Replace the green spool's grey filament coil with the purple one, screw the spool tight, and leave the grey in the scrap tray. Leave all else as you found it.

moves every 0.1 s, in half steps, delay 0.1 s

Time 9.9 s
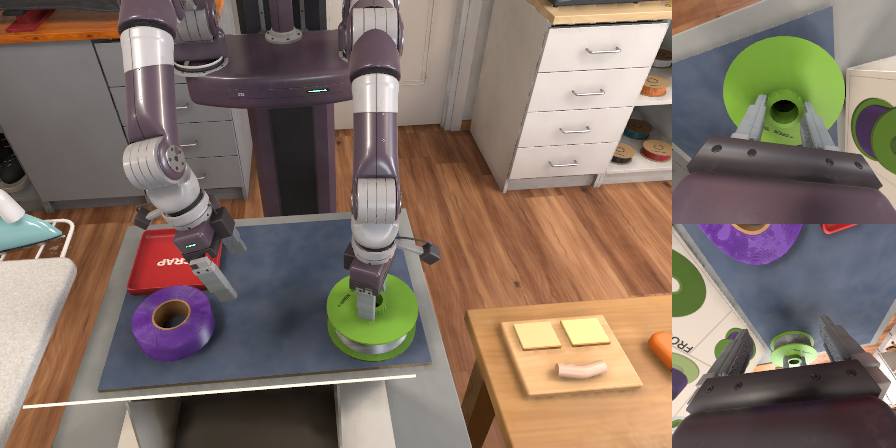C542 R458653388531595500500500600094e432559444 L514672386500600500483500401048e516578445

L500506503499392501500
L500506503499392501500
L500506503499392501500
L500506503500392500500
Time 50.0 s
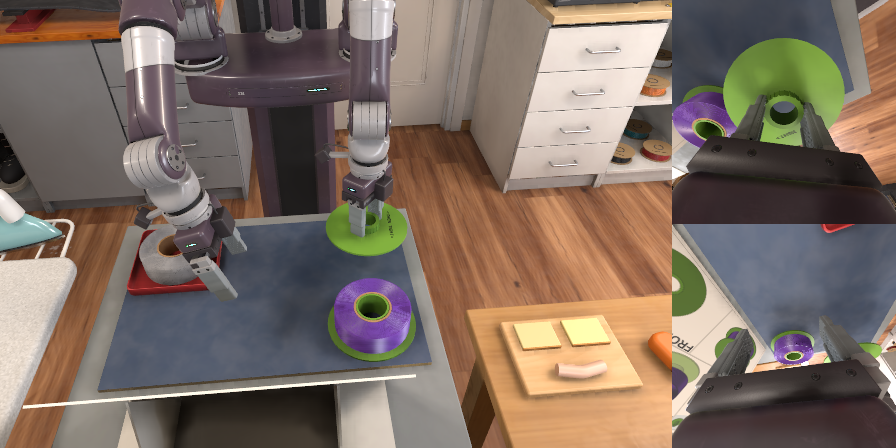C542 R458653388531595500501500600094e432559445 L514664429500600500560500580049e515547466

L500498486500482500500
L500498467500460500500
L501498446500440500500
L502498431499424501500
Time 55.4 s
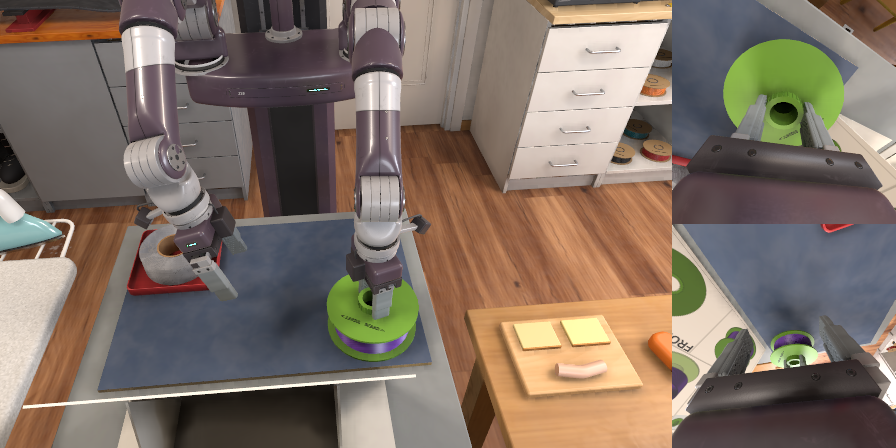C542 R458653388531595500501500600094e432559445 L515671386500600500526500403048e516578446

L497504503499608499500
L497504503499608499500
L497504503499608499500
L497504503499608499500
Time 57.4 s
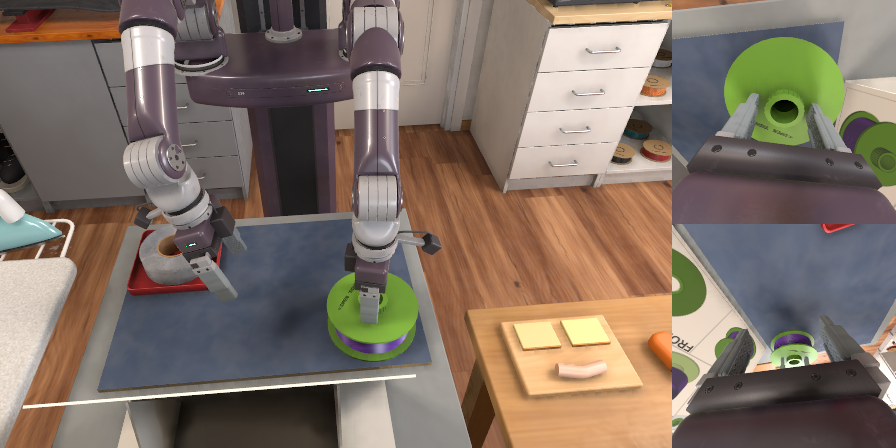C542 R458653388531595500501500600094e432559445 L515671386500600500492500400068e516578446

L500498503500392500500
L500498503500392500500
L499498501500392500500
L499498501500394500500
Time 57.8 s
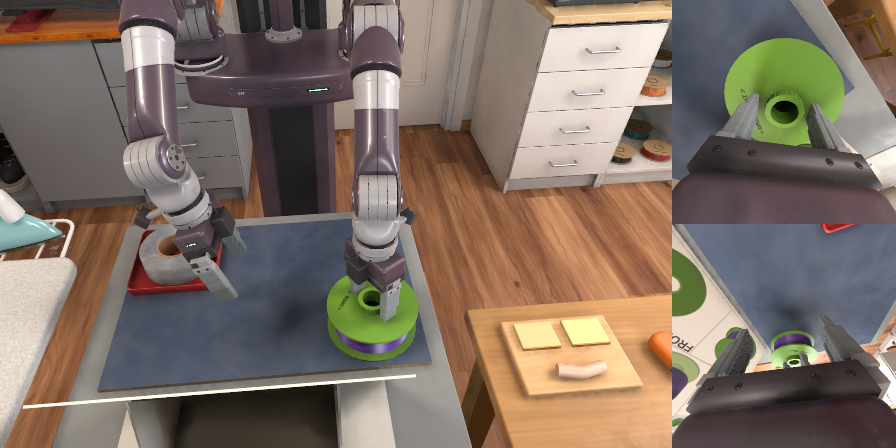C542 R458653388531595500501500600094e432559445 L515671387500600500569500428068e516577446

L500498503500394500500
L500498503499392501500
L500498503499392501500
L500498503500392500500
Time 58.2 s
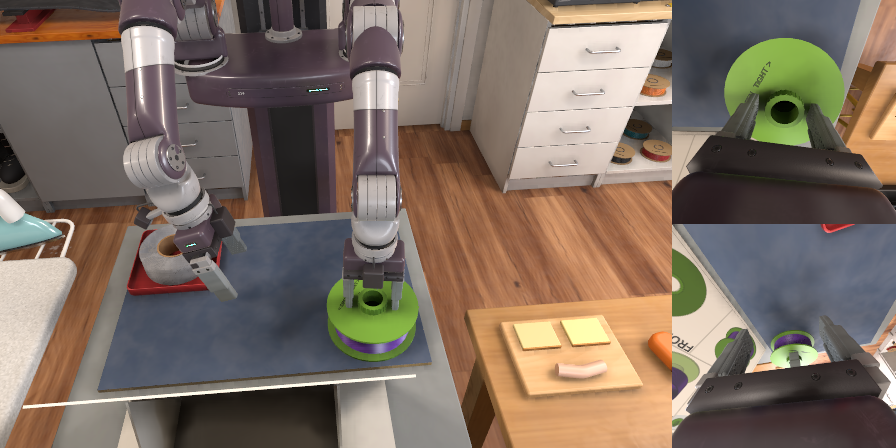C542 R458653388531595500501500600094e432559445 L515671387500600500599500513068e516577446

L501498501500394500500
L500498503499394501500
L500498503499392501500
L500498503499392501500
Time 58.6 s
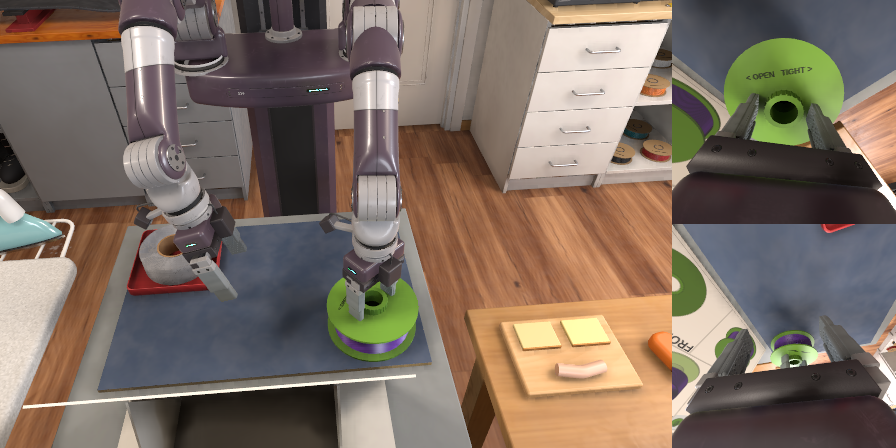C542 R458653388531595500501500600094e432559445 L515671386500600500557500582068e516577446

L500498503499392501500
L500500503500392500500
L500502503500394500500
L500502503499400501500
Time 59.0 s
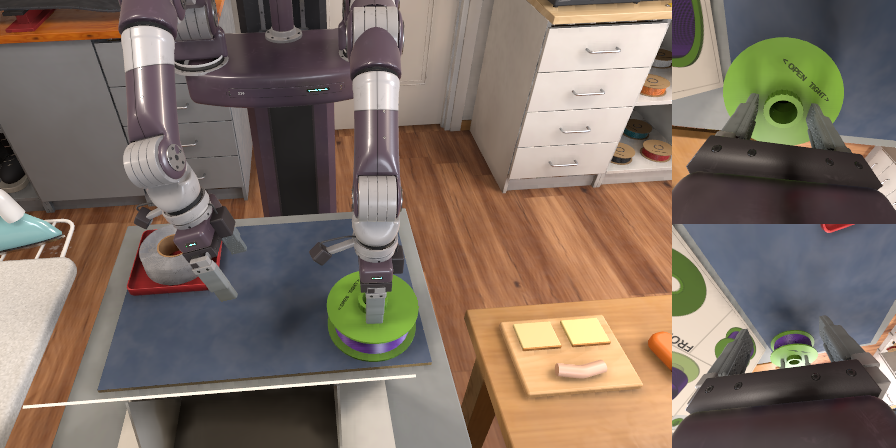C542 R458653388531595500501500600094e432559445 L515672387501600500477500597068e516578446

L500500503499438501500
L499500501500480500500
L499500501
hold
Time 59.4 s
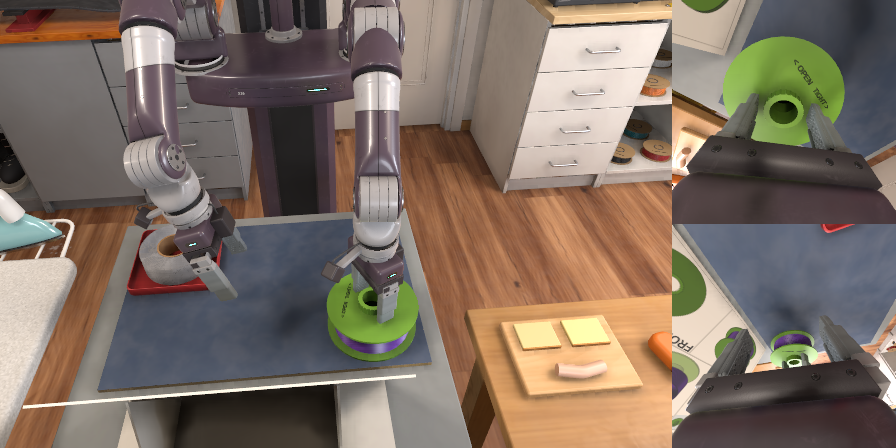C542 R458653388531595500501500600094e432559445 L515672387500600500451500587068e516578446

L500500503500502500460
L500500503500502500460
L500500503500500500460
L500500503499500499490
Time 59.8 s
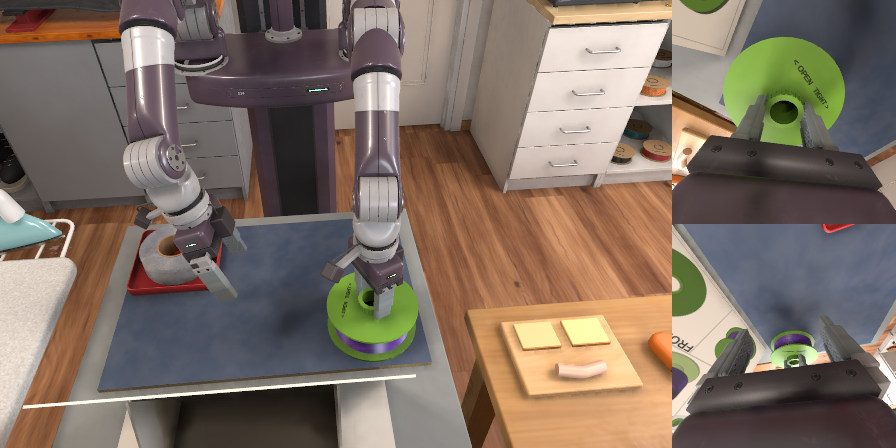C542 R458653388531595500501500600094e432559445 L515672386500600500451500587049e516578446

L500500503500508500490
L499502501500548500490
L499504501500588500500
L499504501500604500500
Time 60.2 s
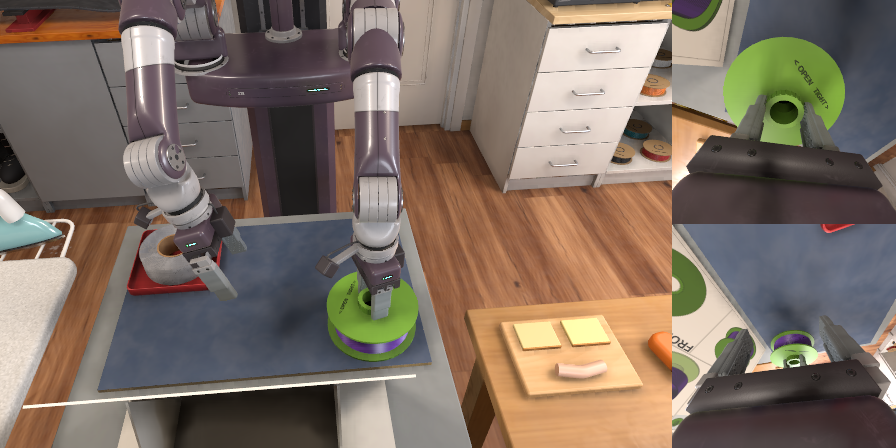C542 R458653388531595500501500600094e432559445 L515672386500600500475500597048e516578446

L499506501500608500500
L499506501500608500500
L499506501500608500500
L499506501500608500500
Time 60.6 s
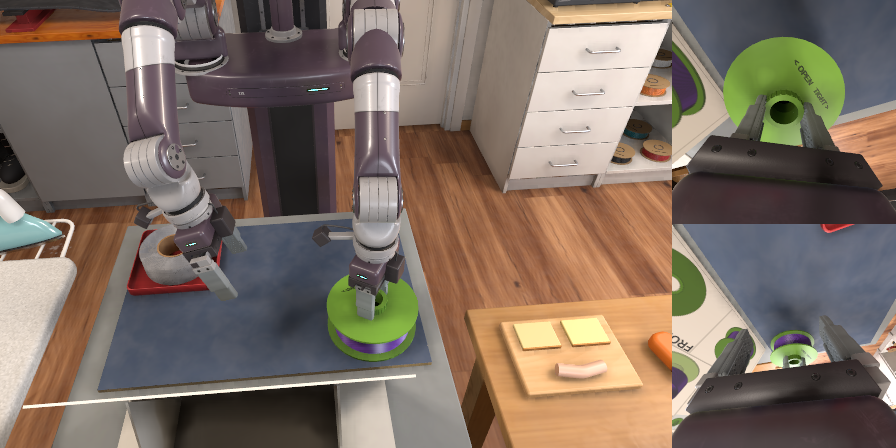C542 R458653388531595500501500600094e432559445 L515672386500600500563500578048e516579446

L499506501500608500500
L499506501500608500500
L499506501500608500500
L499506501500608500500
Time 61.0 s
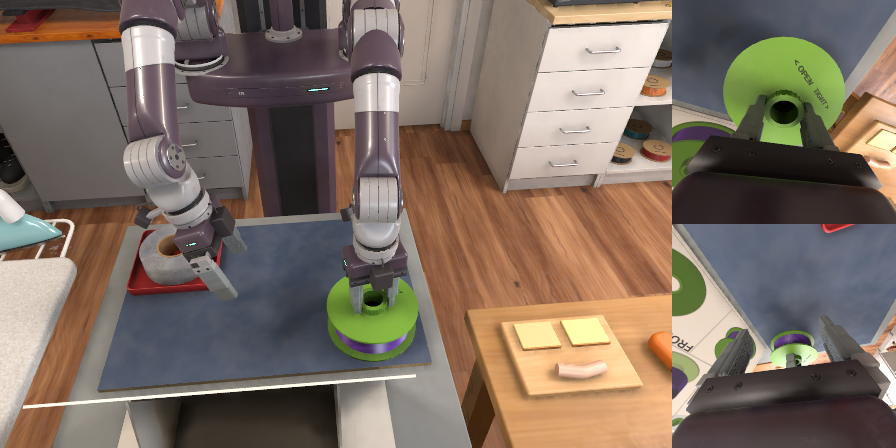C542 R458653388531595500501500600094e432559445 L515672386500600500600500505048e516579446

L497506503500608500500
L497506503500610500500
L497506503500610500500
L497506503499608499500
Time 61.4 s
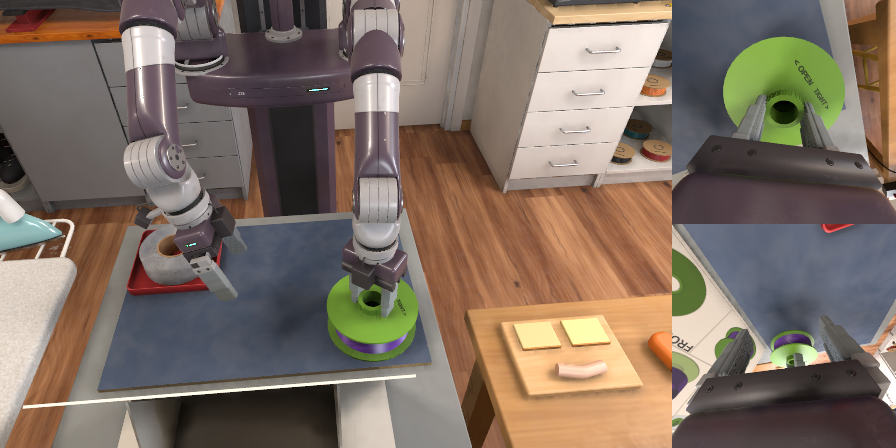C542 R458653388531595500501500600094e432559445 L515672386500600500571500429048e516579446

L497506503499608499500
L497506503499608499500
L497506503500608500500
L497506503500608500500
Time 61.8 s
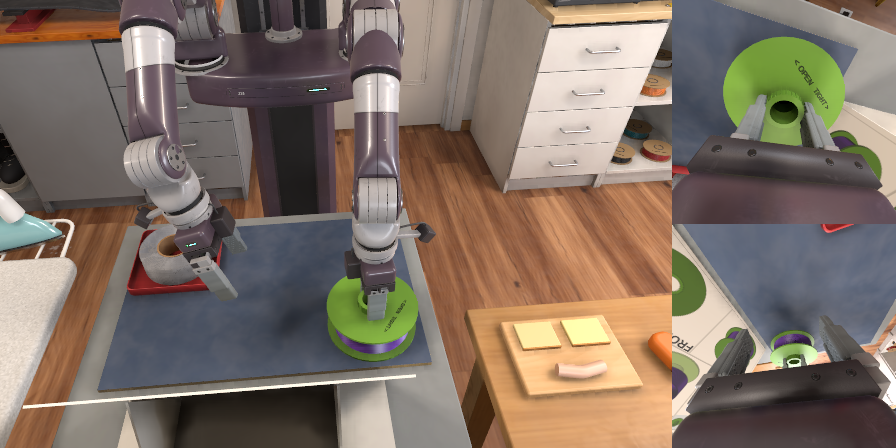C542 R458653388531595500501500600094e432559445 L515672386500600500495500400048e516579446

L497506503499608499500
L497506503499608499500
L497506503500608500500
L499506504500608500500
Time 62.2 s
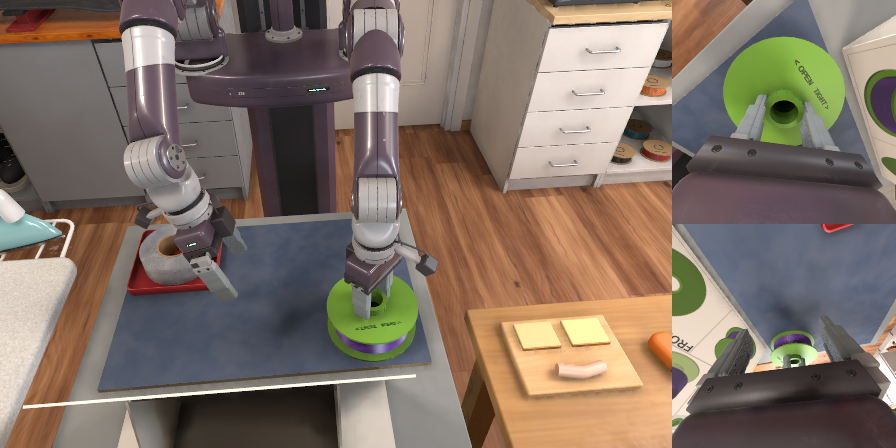C542 R458653388531595500501500600094e432559445 L515672386500600500429500429048e516579446

L499506504500600500500
L499502504500562500500
L497500503500522500520
hold
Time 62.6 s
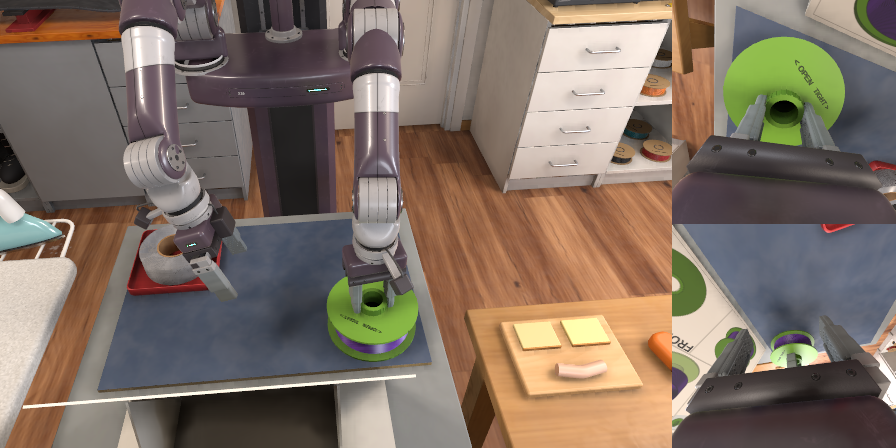C542 R458653388531595500501500600094e432559445 L515672387500600500402500480048e516578446

hold
hold
L500500503500494500500
L500498503500460500500
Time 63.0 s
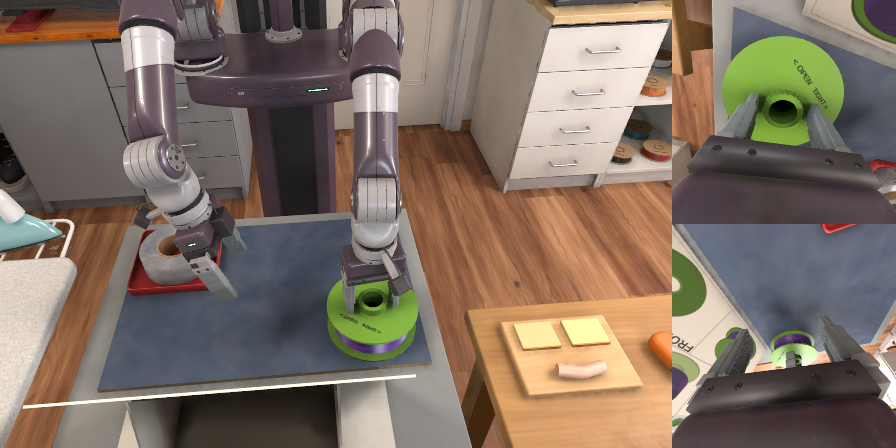C542 R458653388531595500501500600094e432559445 L514672387500600500402500479068e516578446

L500496503500424500500
L500496503500410500500
L501494501500408500500
L501496501500406500500
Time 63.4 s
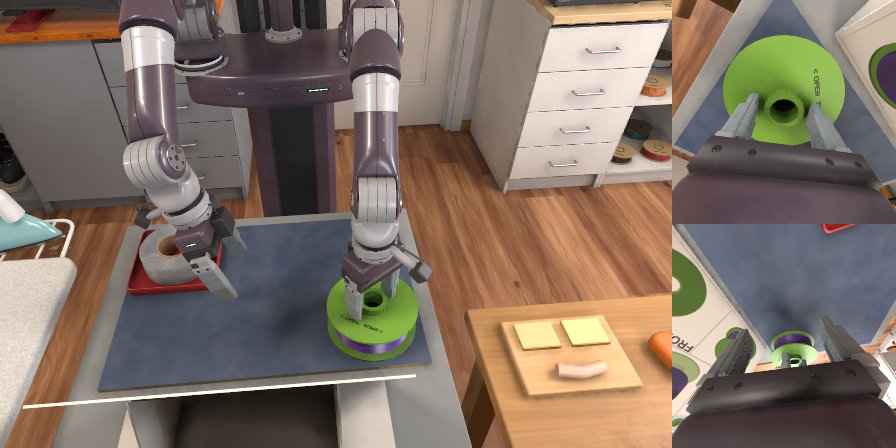C542 R458653388531595500501500600094e432559445 L514672387500600500435500424068e516578446

L499496501499406499500
L499498501499408499500
L500498503499408501500
L501500501499406501500
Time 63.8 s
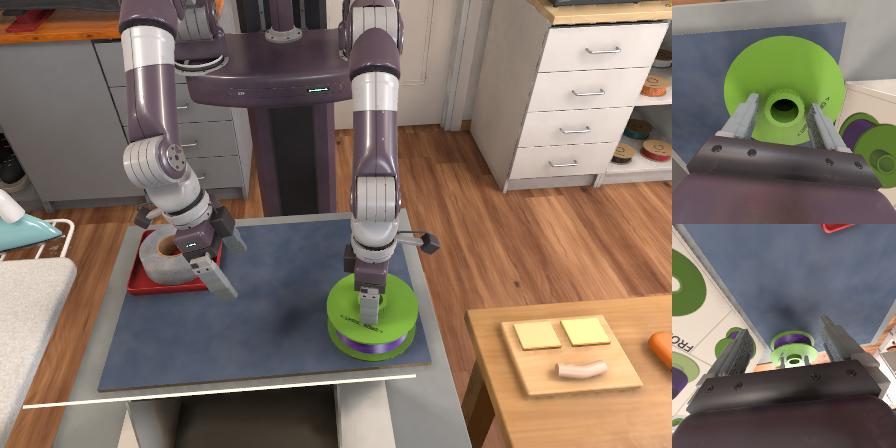C542 R458653388531595500501500600094e432559445 L514672387500600500502500400068e516578446

L501500501500406500500
L500500503500408500500
L499500501500414500500
L499500501500448500500
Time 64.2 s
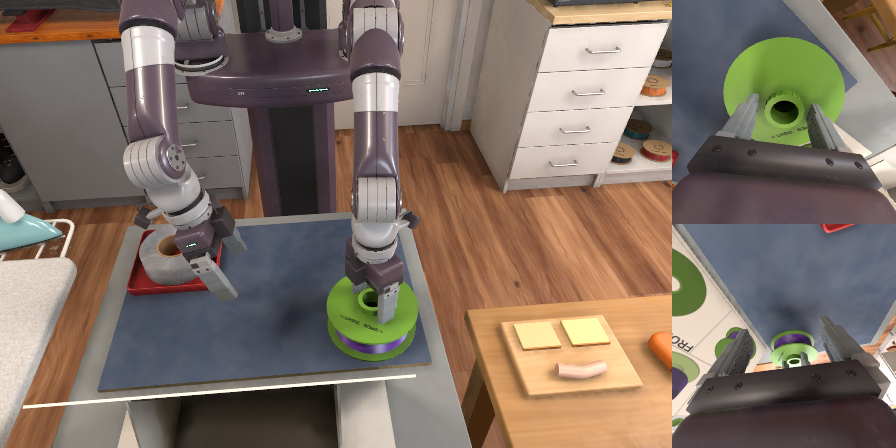C542 R458653388531595500501500600094e432559445 L515672386501600500560500420068e516578446

L500500503500484500500
hold
L500500503500500500460
L500500503500500500460
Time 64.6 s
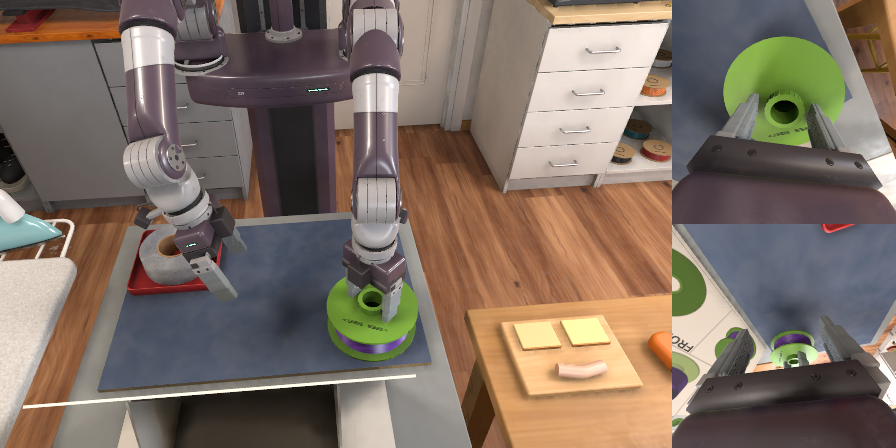C542 R458653388531595500501500600094e432559445 L514672386500600500572500430061e516578446

L500500503500500500460
L500500503500500500490
L500500503500508500490
L500502503500540500490
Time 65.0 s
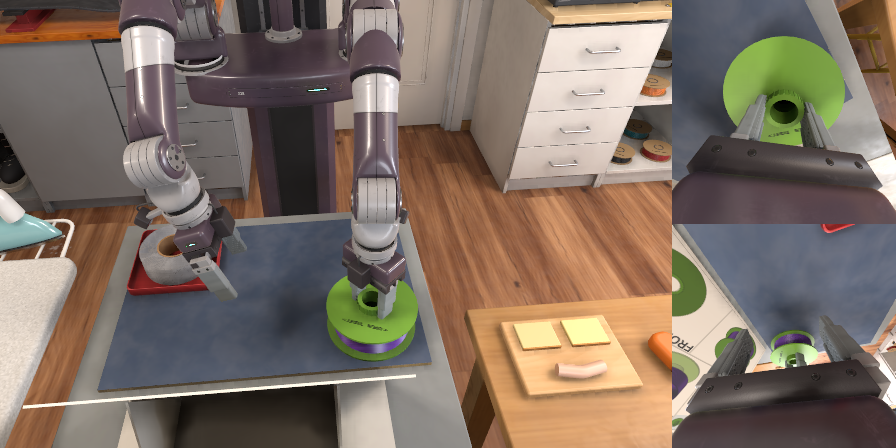C542 R458653388531595500501500600094e432559445 L514672386500600500570500429049e516578446

L500504503500574500500
L500504503500588500500
L500506503500590500500
L501508501500590500500
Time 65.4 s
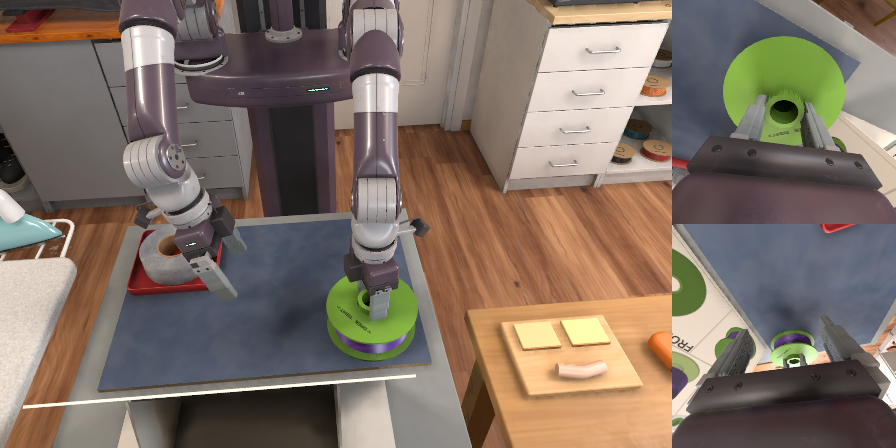C542 R458653388531595500501500600094e432559445 L514672386500600500515500401049e516579446

L501508501500590500500
L501510501500590500500
L501510501499590499500
L501510501499590499500
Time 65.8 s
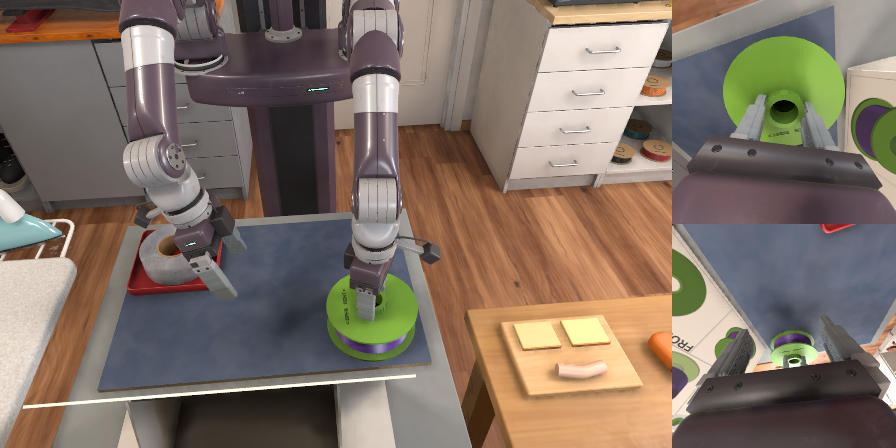C542 R458653388531595500501500600094e432559445 L514672387500600500448500415049e516579445

L501508501500588500500
L500508500500576500500
L500508500500562500500
L500508500500556500500
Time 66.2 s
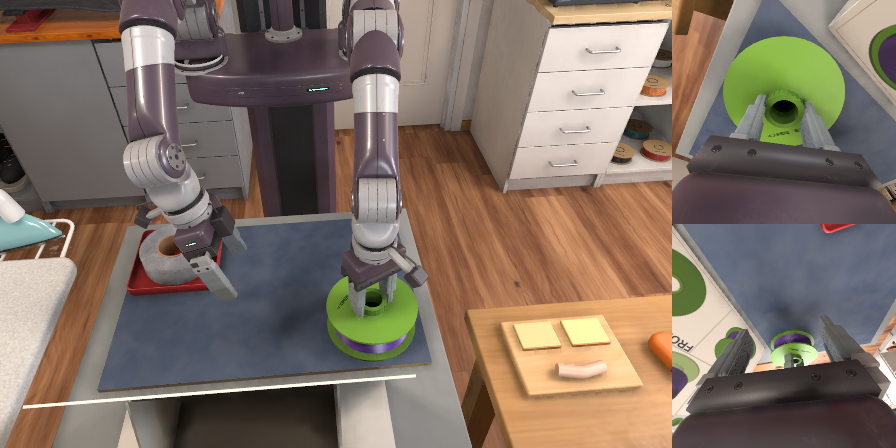C542 R458653388531595500501500600094e432559445 L514672387500600500412500453049e516579445

L500508500500550500500
L500508500500530500500
L500508500499512499500
hold
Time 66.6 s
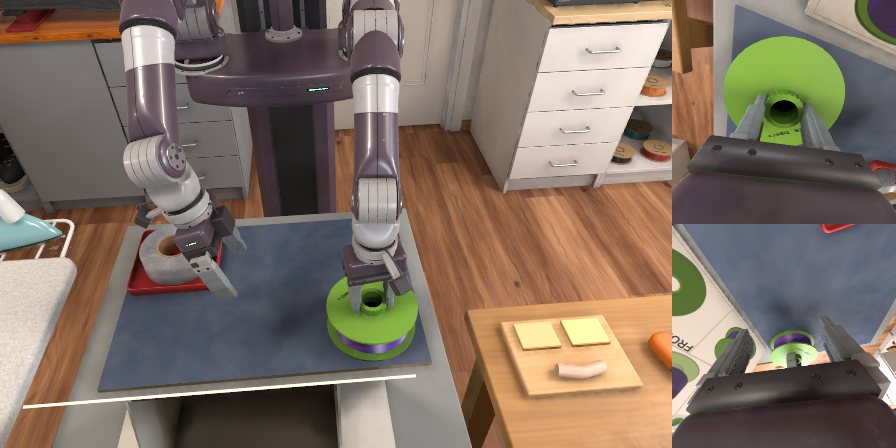C542 R458653388531595500501500600094e432559445 L515672387500600500402500479049e516579445

L500508500500502500500
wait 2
L500504500
L500500500500502500519
hold
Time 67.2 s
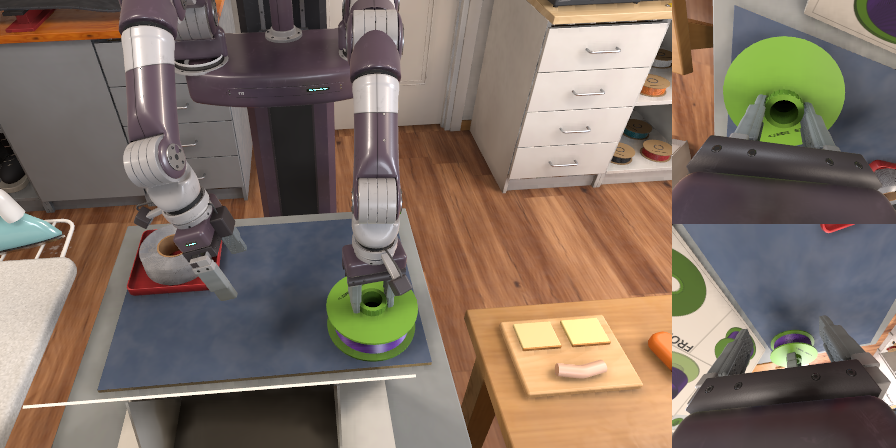C542 R458653388531595500501500600094e432559445 L515672387500600500402500480049e516579445

hold
hold
L500500503499492499500
L500498503500454500500
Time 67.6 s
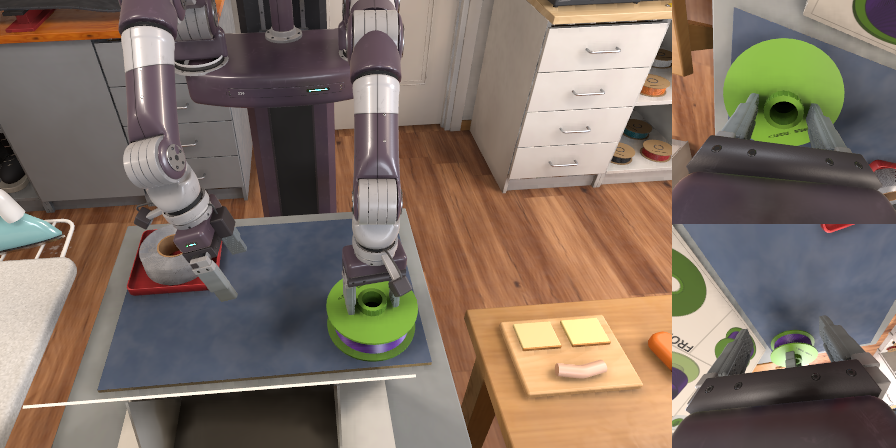C542 R458653388531595500501500600094e432559445 L515672387500600500402500478068e516578446

L499498501500416500500
L500496500500398500500
L500494503500394500500
L500496503500394500500
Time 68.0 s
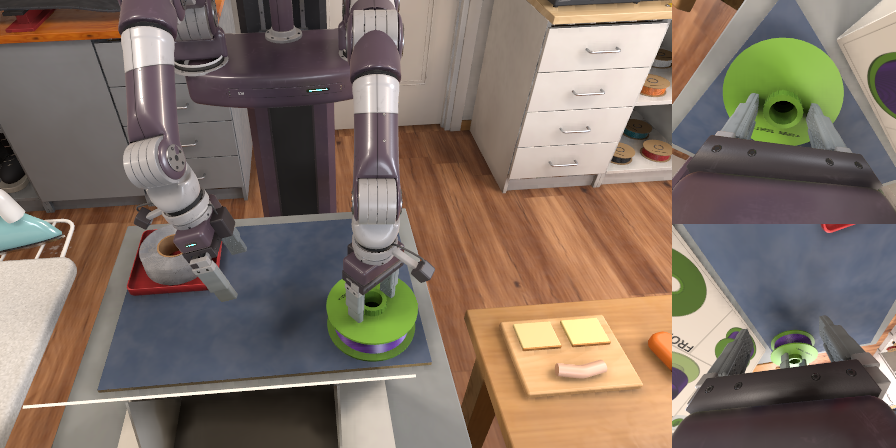C542 R458653388531595500501500600094e432559445 L515672386500600500442500418068e516578446

L500498503499396499500
L500498503499394499500
L500500503499394501500
L499502501499396501500
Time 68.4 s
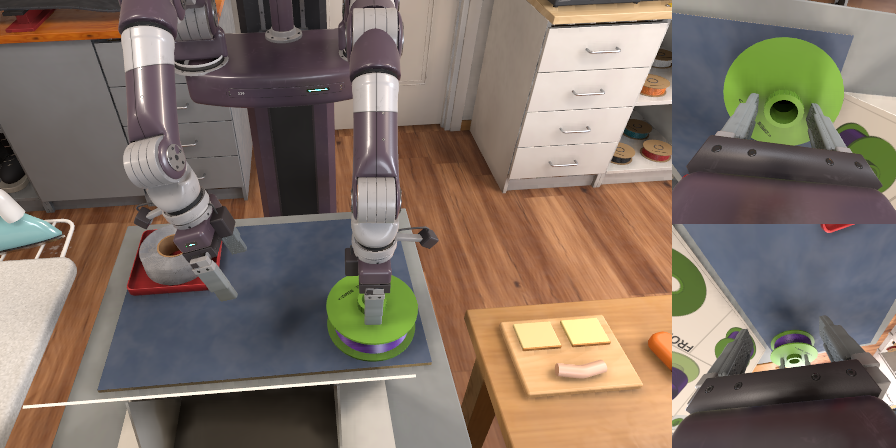C542 R458653388531595500501500600094e432559445 L515672386500600500520500402068e516578446

L499500501500402500500
L499500501500440500500
L500500503500480500500
hold
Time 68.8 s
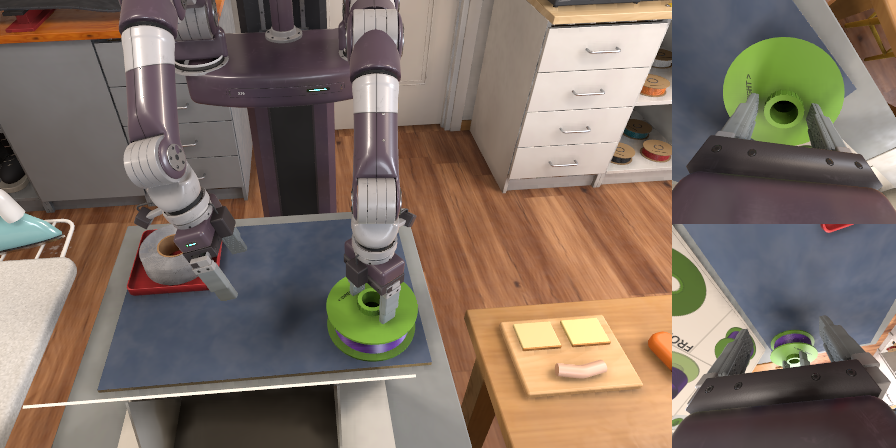C542 R458653388531595500501500600094e432559445 L515672386500600500563500422068e516578446

hold
L499500501500500500460
L499500501500500500460
L499500501500502500460
L500500503500502500490
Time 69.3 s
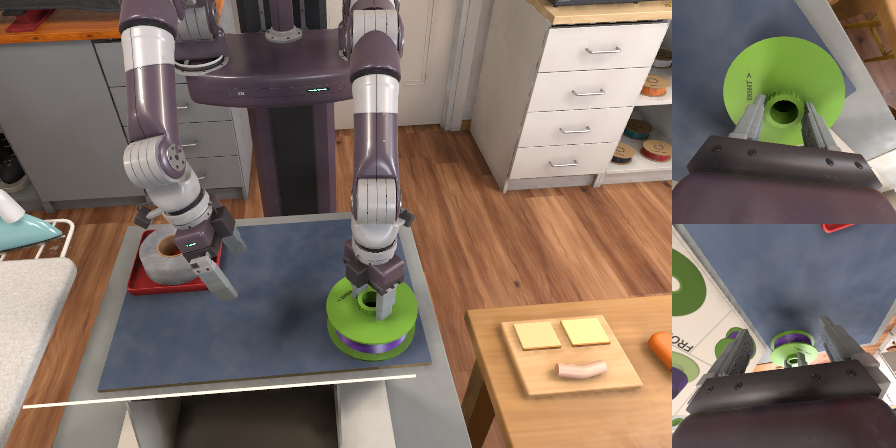C542 R458653388531595500501500600094e432559445 L514672386500600501563500422049e516579445

L500500503499524499490
L500502503499568499490
L500504503500598500500
L501506501500606500500
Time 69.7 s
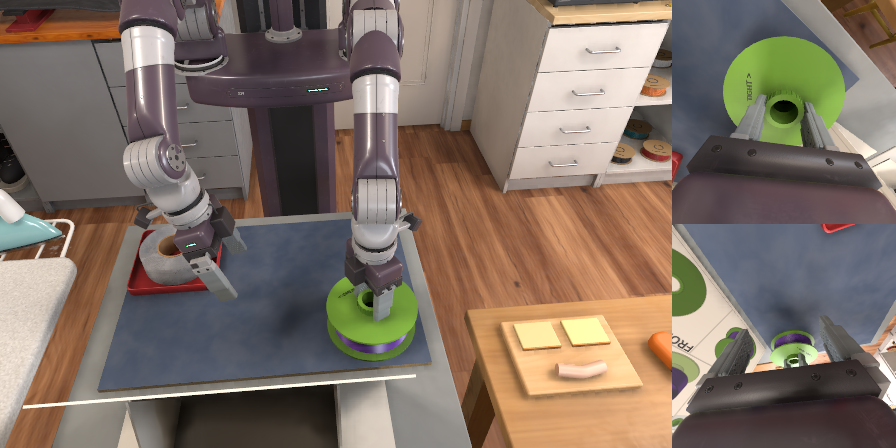C542 R458653388531595500501500600094e432559445 L514672386500600500542500409049e516579446

L501506501499608499500
L501508501499610499500
L501508501500612500500
L500508503500608500500
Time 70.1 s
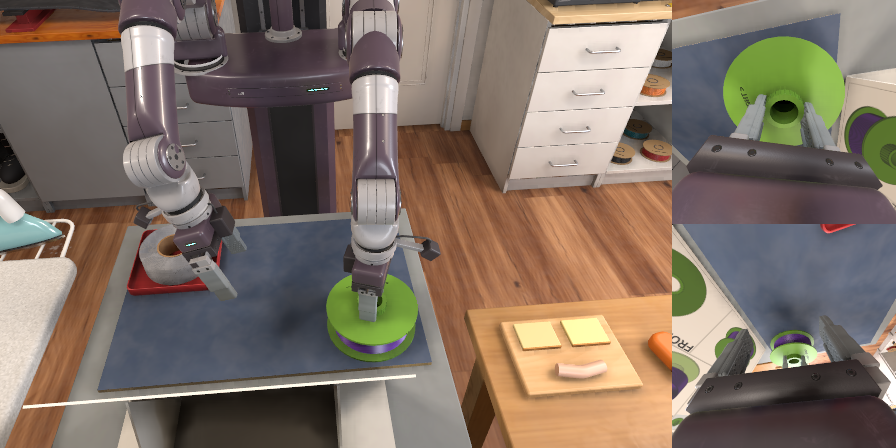C542 R458653388531595500501500600094e432559445 L514672386500600500463500407050e516579445

L500508503500598500500
L500508503500576500490
L499510504500562500490
L500510506500558500490
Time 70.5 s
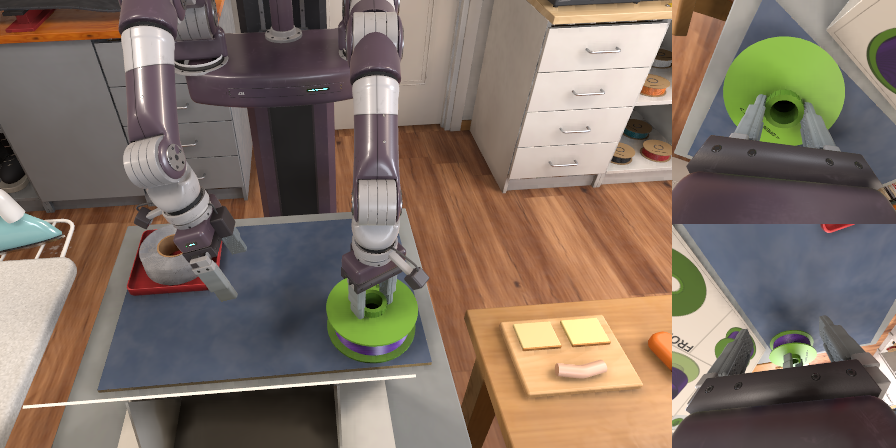C542 R458653388531595500501500600094e432559445 L514672386500600500410500457050e516580445

L500510503500544500500
L500510503500522500500
hold
hold
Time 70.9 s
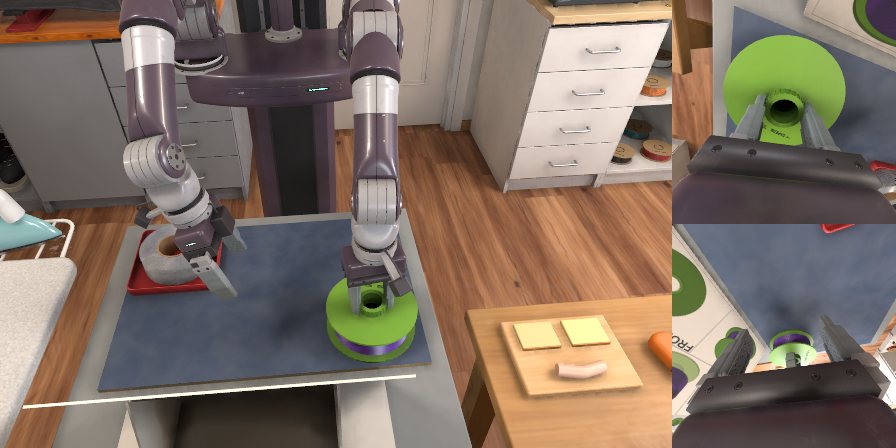C542 R458653388531595500501500600094e432559445 L514672386500600500402500480049e516580445

L501510501500504500500
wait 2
L499504501
L497500503499504499519
L497498503
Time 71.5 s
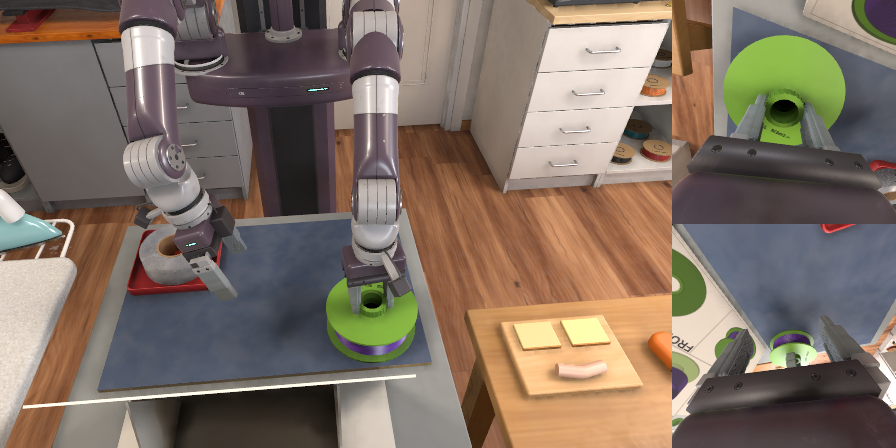C542 R458653388531595500501500600094e432559445 L514672386500600500402500481050e515579445

L497498503500502500500
hold
L499496504
L500482503500492500500
